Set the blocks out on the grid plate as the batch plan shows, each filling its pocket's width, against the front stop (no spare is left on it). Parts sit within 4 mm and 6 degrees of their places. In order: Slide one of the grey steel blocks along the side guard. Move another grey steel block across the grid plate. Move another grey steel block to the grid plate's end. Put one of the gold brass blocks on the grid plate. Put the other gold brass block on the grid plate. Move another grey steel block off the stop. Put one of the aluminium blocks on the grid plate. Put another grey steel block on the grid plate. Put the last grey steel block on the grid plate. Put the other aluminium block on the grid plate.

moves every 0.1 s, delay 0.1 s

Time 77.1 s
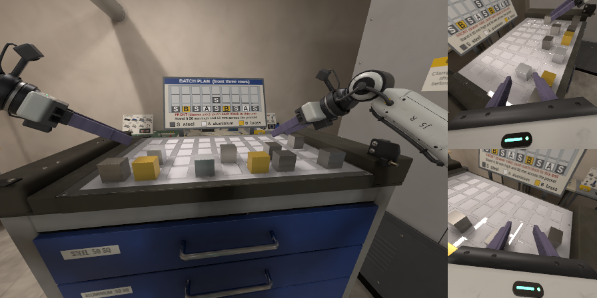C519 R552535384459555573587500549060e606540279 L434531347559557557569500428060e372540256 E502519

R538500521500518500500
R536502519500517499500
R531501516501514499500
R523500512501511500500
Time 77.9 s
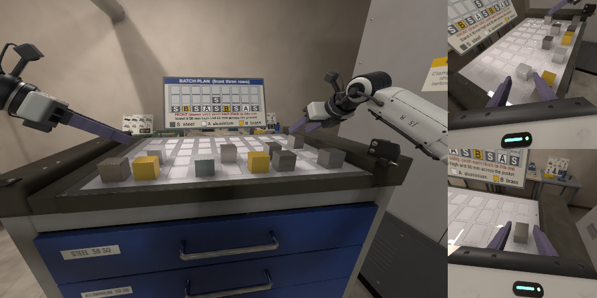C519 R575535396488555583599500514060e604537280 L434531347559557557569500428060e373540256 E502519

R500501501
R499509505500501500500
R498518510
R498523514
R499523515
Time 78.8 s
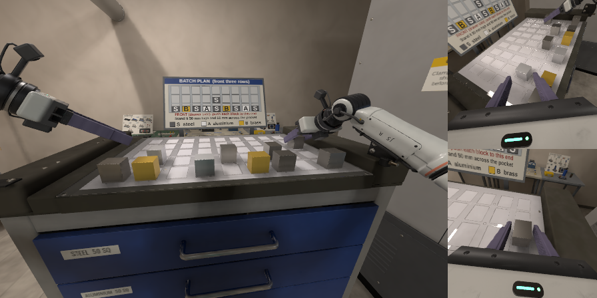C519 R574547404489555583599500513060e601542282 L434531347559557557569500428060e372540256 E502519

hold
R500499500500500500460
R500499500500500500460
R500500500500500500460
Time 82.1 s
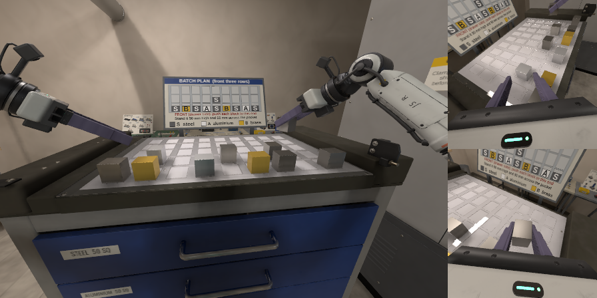C519 R553527388457556570585499553042e598534282 L434531347559557556569500428060e372540255 E502519

R468499476500482499500
R469498475500482499500
R471499475499482499500
R471498475499482499500
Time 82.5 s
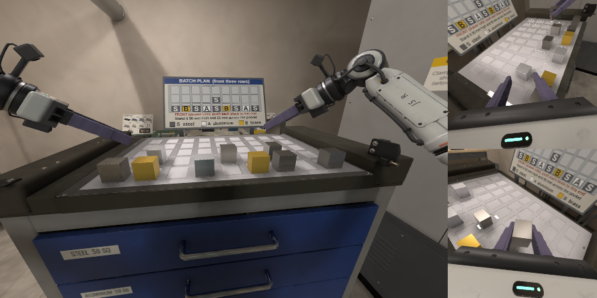C519 R539528378440558555567498575042e597535283 L434531347559557556569500428060e372540255 E502519

R470498475499482499500
R470498474499482499500
R471498474500482500500
R472498474500482500500
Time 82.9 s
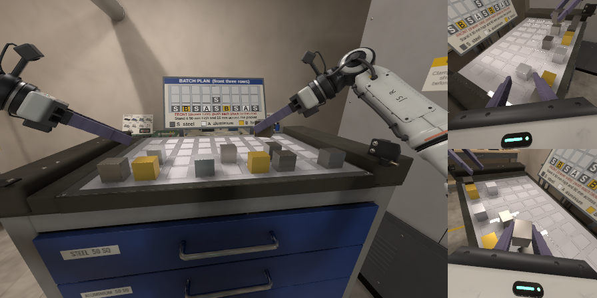C519 R526528367428560536543498590042e592534285 L434531347559557556569500428060e372540255 E502519

R473498474499482499500
R472497474499482499500
R472499474500482499500
R474504475500483499500
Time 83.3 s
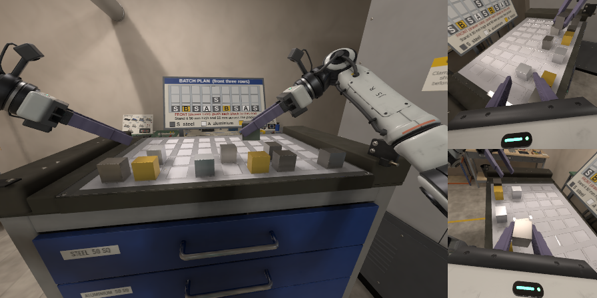C519 R515528357422560516520499598042e584532288 L434531347559557556569500428060e372540255 E502519

R476509477499484499500
R480520481499487500500
R485528485500490500500
R491530490500492500500
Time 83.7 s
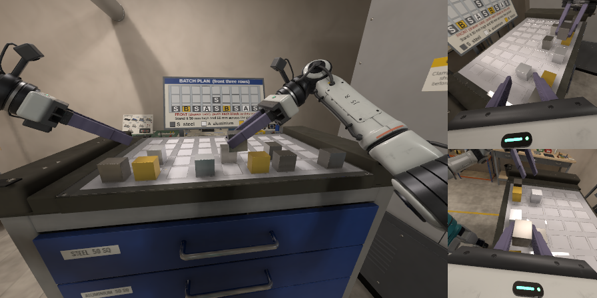C519 R503535346421561496494499600042e578534290 L434531347559557557569500428060e373540255 E502519

R494526492500495500500
R496519494500497500500
R500512497
R501505499
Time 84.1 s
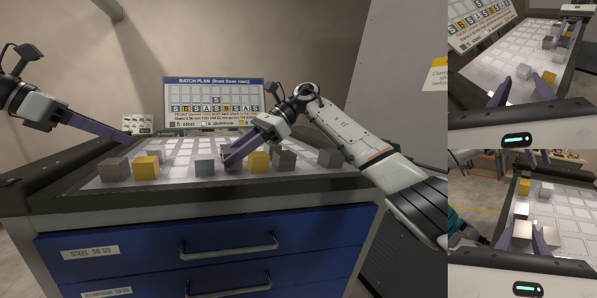C519 R500545344422561490487499599042e579543291 L434531347559557556569500428060e372540255 E502519

R500502498
R498499495
R497498493500500501500
R498498494499500504500
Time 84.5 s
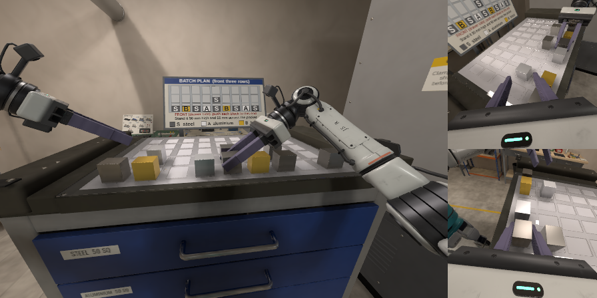C519 R500548342422561490487499599042e580545291 L434531347559557556569500428060e372540255 E502519

R500499495499500507500
R500499497499500506500
R500499498
hold
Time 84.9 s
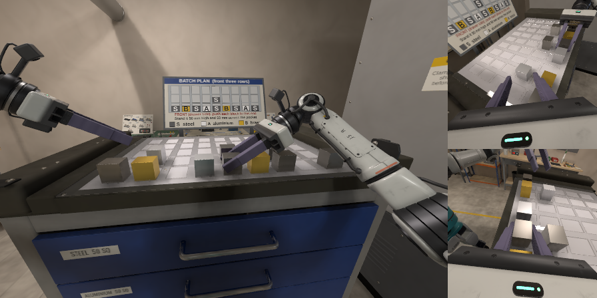C519 R500548341417555490487499599042e584550290 L434531347559557556569500428060e372540255 E502519

hold
hold
R499500499500500500518
hold
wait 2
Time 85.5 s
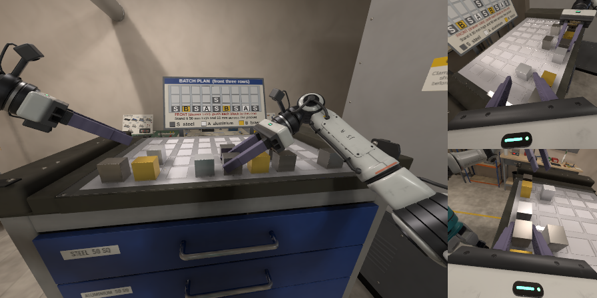C519 R500548341417555490487499599044e583550290 L434531347559557556569500428060e372540255 E502519

R502495502499502500500
R505481504499506500500
R509468506500510500500
R512461508500514499500
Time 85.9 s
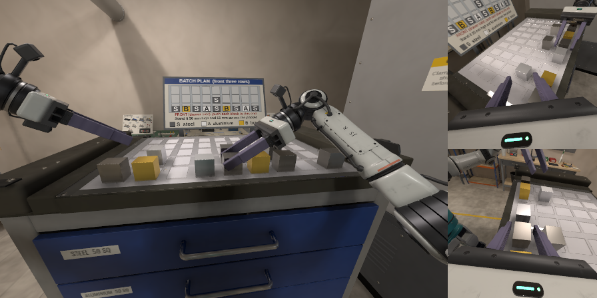C519 R501545342417555491490500599060e584548290 L434531347559557557569500428060e372540255 E502519

R513467511500517499500
R514481512500518500500
R516494512500518500500
R516500512500518500500
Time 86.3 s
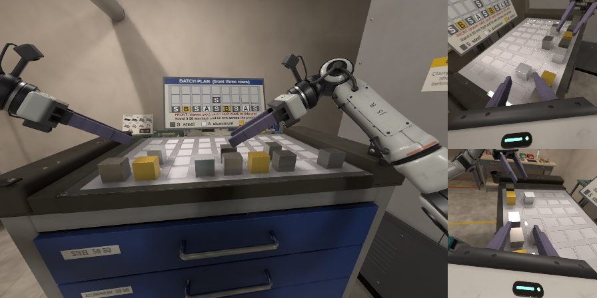C519 R507530347418556513516500599060e590541288 L434531347560557557569500428060e373540256 E502519

R516503512500519500500
R516503512500519500500
R516503511500518500500
R517503511500518500500
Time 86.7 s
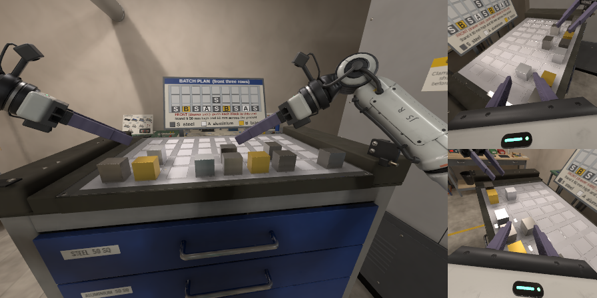C519 R514531352425556536543500590060e599543284 L434531347560557556569500428060e372540256 E502519

R517503511500518500500
R517502511499518500500
R518502511499519500500
R518503510500519500500
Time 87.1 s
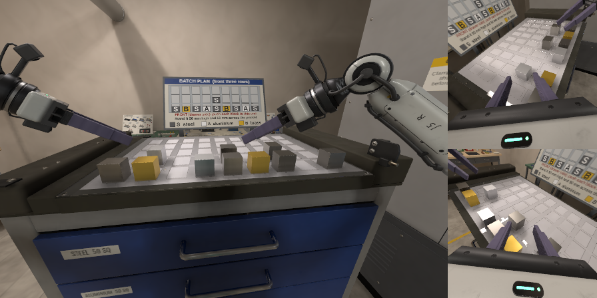C519 R521532357438556555567500575060e605542280 L434531347560557557569500428060e372540256 E502519

R518503510500518499500
R518503510500518499500
R518503510500519500500
R519503509500519500500
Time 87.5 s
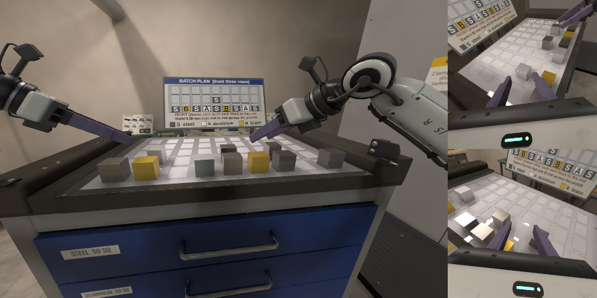C519 R528533361454556569583500556060e607540278 L434531347559557557569500428060e372540256 E502519

R519503509499518499500
R518503509499518500500
R516502507500517500500
R513502505500513499500
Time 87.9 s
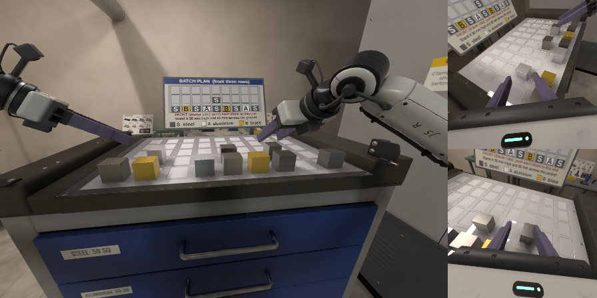C519 R538535366478557579596501526060e606538279 L434531347559557557569500428060e372540256 E502519

R509501504500508500500
R504501502500504500500
hold
hold
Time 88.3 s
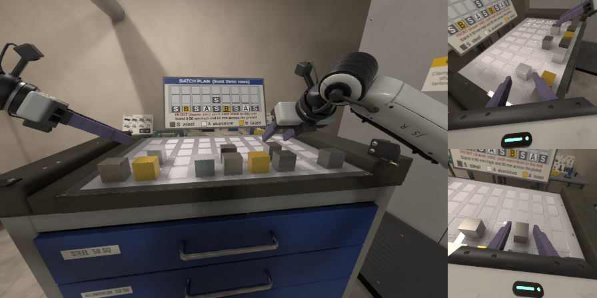C519 R542535367489557582599500513060e604536279 L434531347559557557569500428060e372540256 E502519

hold
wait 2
R500501500
hold
hold
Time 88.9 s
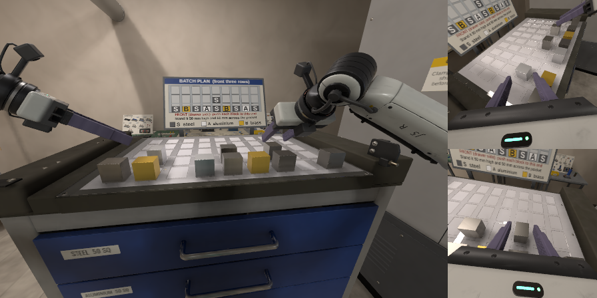C519 R542535367490557582599500513060e604536280 L434531347559557557569500428060e373540256 E502519

hold
R499509506
R499518511
R498523514
R498524515
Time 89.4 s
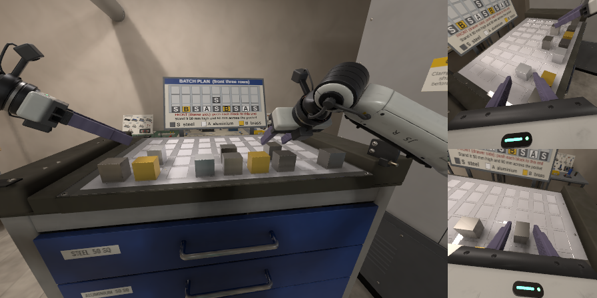C519 R541539370490557582599500513060e604538280 L434531347559557557569500428060e372540256 E502519

R498519511
R499512507
R500506503
hold
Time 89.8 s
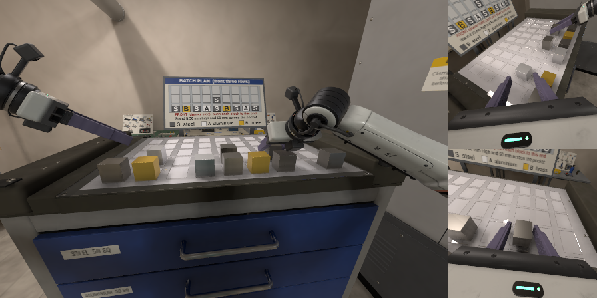C519 R541548375490557581599500513060e603543281 L434531347559557557569500428060e373540256 E502519

hold
R500499500500500500460
R500500500500500500460
R500500500500500500460
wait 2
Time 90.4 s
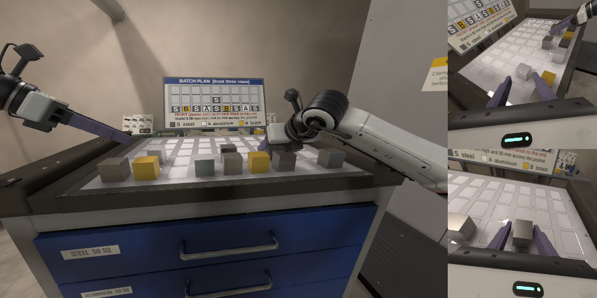C519 R541548375490557582599500513060e603543281 L434531347559557557569500428060e372540256 E502519

R500500500500499500460
R500499500500500500490
R500496500500500500490
R500491500500500500490
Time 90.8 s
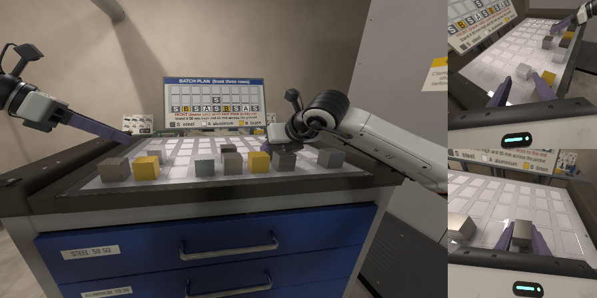C519 R541548375489557581599500513042e603543281 L434531347559557557569500428060e372540256 E502519

R500484500
R499479499
R499483497
hold
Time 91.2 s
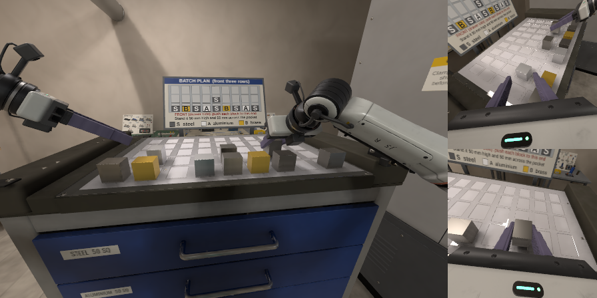C519 R541544375489558581599500513042e602540281 L434531347559557556569500428060e372540255 E502519

hold
hold
hold
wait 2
R500497499
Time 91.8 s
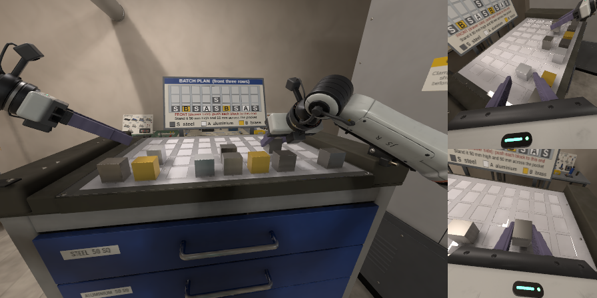C519 R541542375489557581599500513042e602540281 L434531347559557556569500428060e372540255 E502519

hold
hold
R499497498
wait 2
R492486496500496500500
R483474493500491500500
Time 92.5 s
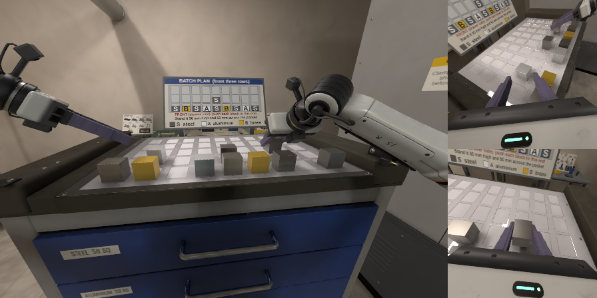C519 R541542375489557581599500513042e602540281 L434531347559557556569500428060e372540255 E502519

R475465489500487499500
R470466487500484499500
R468477486500482499500
R468490486500482499500
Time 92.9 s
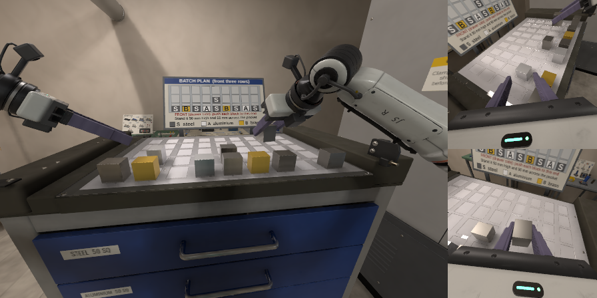C519 R531530371475558577595499532042e598534283 L434531347559557557569500428060e372540255 E502519

R468496486500482500500
R467498486500482500500
R468498486500482499500
R468498485500482499500
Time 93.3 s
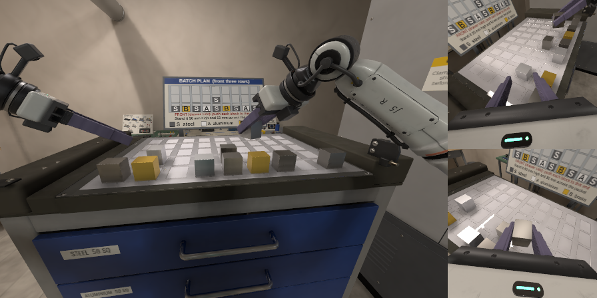C519 R516528365455559567582499557042e594534284 L434531347559557556569500428060e372540255 E502519

R468498484500482500500
R469498484500482500500
R469498485500482499500
R469497484500482499500
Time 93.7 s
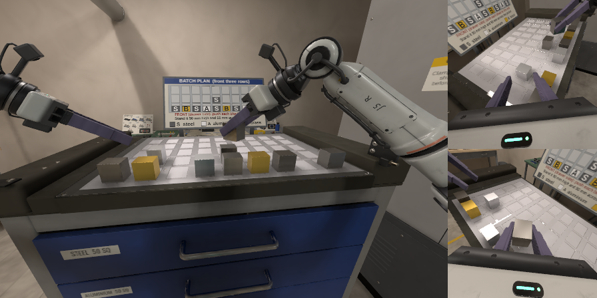C519 R502528359439560551563498578042e588535287 L434531347559557557569500428060e372540255 E502519

R469498484499482499500
R470498484499482499500
R470498484500482500500
R471498484500483500500
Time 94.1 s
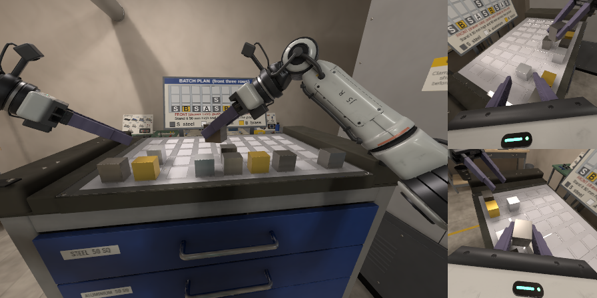C519 R490528353429562534542499591042e578534290 L434531347559557557569500428060e372540255 E502519

R471498484500483499500
R471497484500482499500
R472502484500483499500
R474508485500485499500
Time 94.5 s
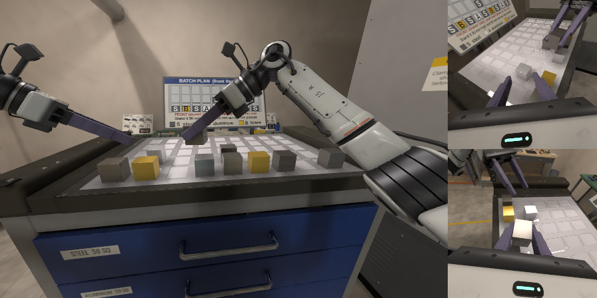C519 R475528345423563509511499599042e564531291 L434531347559557557569500428060e373540255 E502519

R481519489500488500500
R488528492500491500500
R492531495500494500500
R494527495500495500500
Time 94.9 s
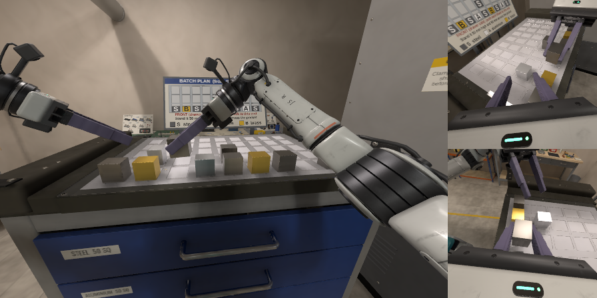C519 R466537340423563494492499600042e555533292 L434531347559557557569500428060e373540255 E502519

R497520496
R500511498
R501505498
R500501497
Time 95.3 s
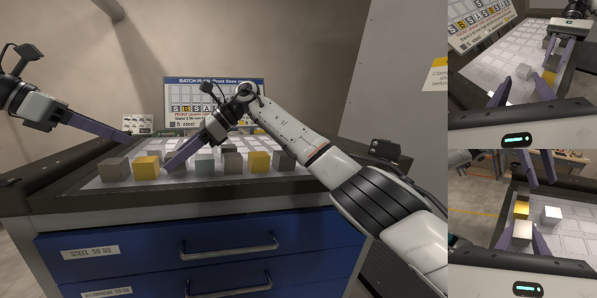C519 R464547339423563491488499599042e556540293 L434531347559557556569500428060e373540255 E502519

R498498495
R497498494499499501500
R498499494499499504500
R500498495499500507500
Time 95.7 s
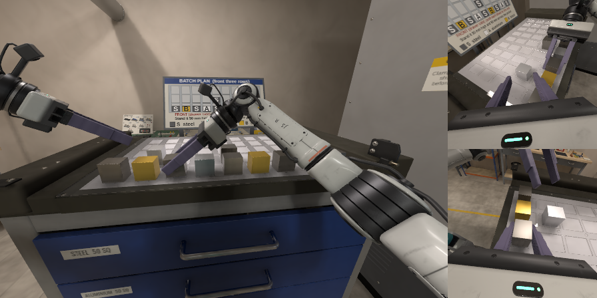C519 R463548337423563490487500599042e557542293 L434531347559557556569500428060e373540255 E502519

R501498497499500506500
R501498498
R501498499
hold
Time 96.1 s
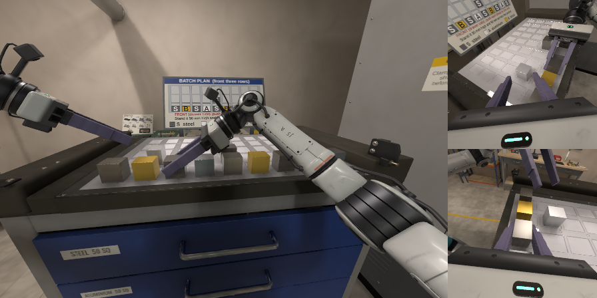C519 R463548336419558490487500599042e560546294 L434531347559557556569500428060e372540255 E502519

hold
hold
hold
R501498498
hold
hold
R501500498500500500518
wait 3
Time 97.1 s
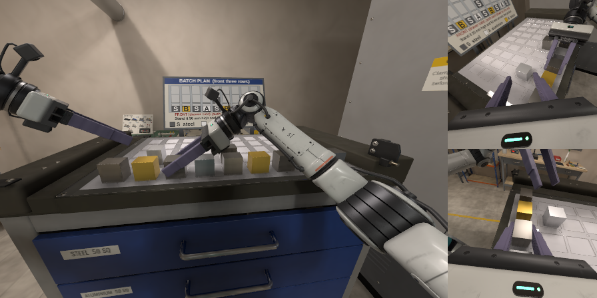C519 R463548336419557490487499599050e561547294 L434531347559557556569500428060e373540255 E502519

R501500501
R500489501 L502501502500496500500
R500475500 L505501504500491500500
R503463496500502500500 L507502505500487501500
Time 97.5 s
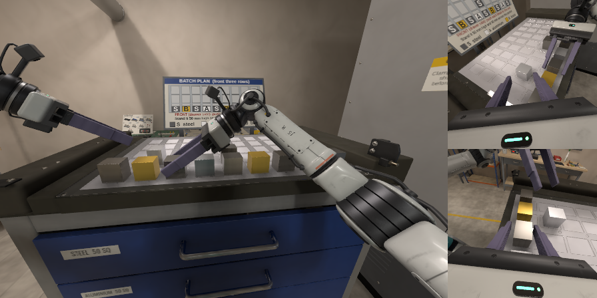C519 R463546336419557490487500599060e560545294 L434531348558557558571500429060e372540255 E502519

R508459491500504500500 L509503506500484501500
R515471483500507500500 L509502506500485500500
R521488477500509500500e536512500 L508502506500486500500
R525497472500511500500 L508502506500486500500
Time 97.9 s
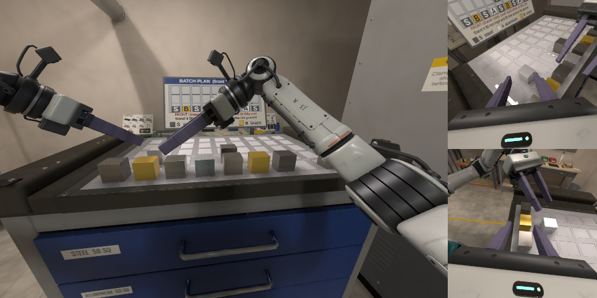C519 R467530332418558495493500600060e564537293 L438532350544558569584500446060e373539256 E502519

R528499467500513501500 L509503506500485500500
R530502464499514500500 L508502506500483500500
R531503463499514500500 L509503506499483500500
R532503463499514500500 L509503506500483500500
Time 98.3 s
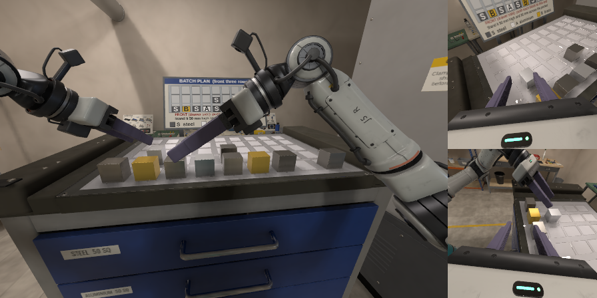C519 R479530318419557512513499599060e584543290 L441533353526558577595500468060e376536260 E502519

R532502463499514500500 L508503506500482500500e517485517
R528501467499512499500 L508503505500483500500
R522502474499510499500 L508502504500483500500
R514502484499506500500 L507503504500485500500
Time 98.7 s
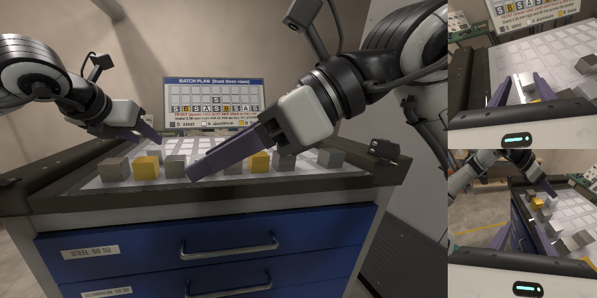C519 R492530303423557529535499594060e600542283 L445534356505558581600500493060e383530268 E502519

R507501493 L506503504500488500500
L503502503500492500500
R500500500500500499500 L501500501500496500500
R499500500
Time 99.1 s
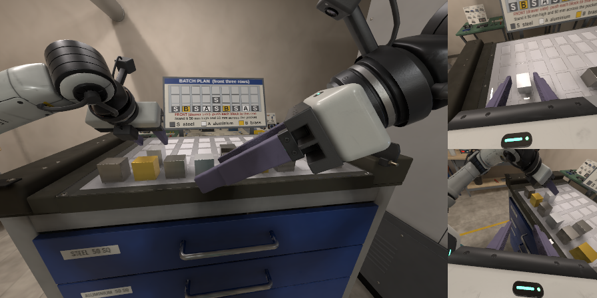C519 R496531298424557533540500592060e604541280 L447535357490558581599500512060e391526274 E502519

hold
hold
hold
hold
R500500501
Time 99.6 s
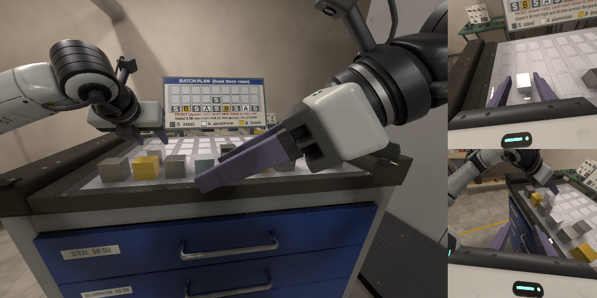C519 R496531298425557533540500592060e604541280 L448535357489558581599500513060e392526275 E502519

hold
hold
hold
L499509505
L498518511
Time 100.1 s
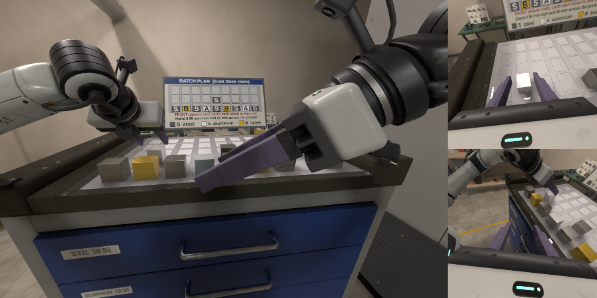C519 R496531299425557533540500592060e604541280 L448535357489558581599500513060e392526275 E502519

L498524514
L498524514
L499519511
L499512507
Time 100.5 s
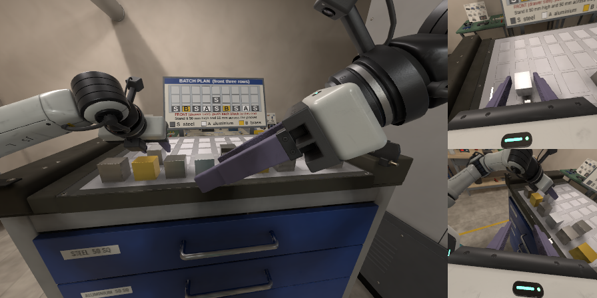C519 R496531299425557533540500592060e604541280 L447545362489558581599500513060e391531276 E502519

L500505503
L500501501
hold
L500500500500500500460
L500500500500500500460
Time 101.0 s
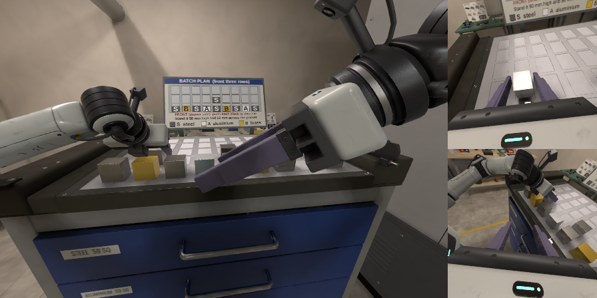C519 R496531299425557533540500592060e604541280 L446548365489558581599500513060e391532276 E502519

L500500500500500500460
L500500500500500500460
L500500500500500500490
L500500500499500500490
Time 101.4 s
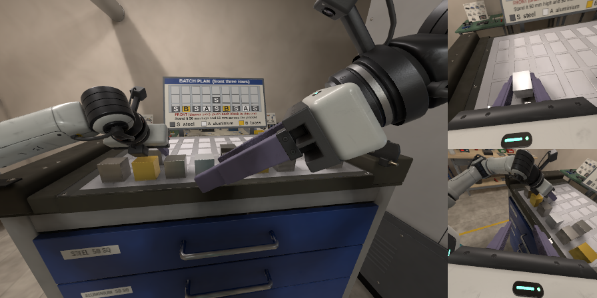C519 R496531299425557533540500592060e604541280 L446548365489558581599500513042e391532276 E502519

L500500500500500500490
L500496500500500500500
L500491500
L501480500
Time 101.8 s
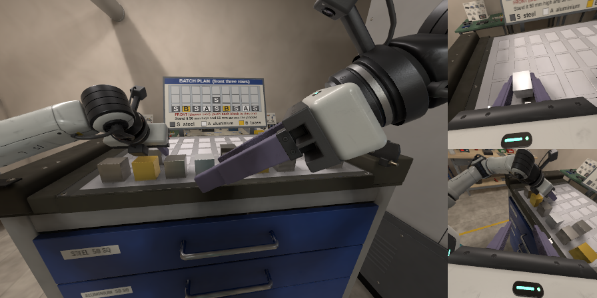C519 R496531298425557533540500592060e604541280 L446547365489559580599500513042e391532276 E502519

L501471499
L500468499
L500471499e505485498
L500480499
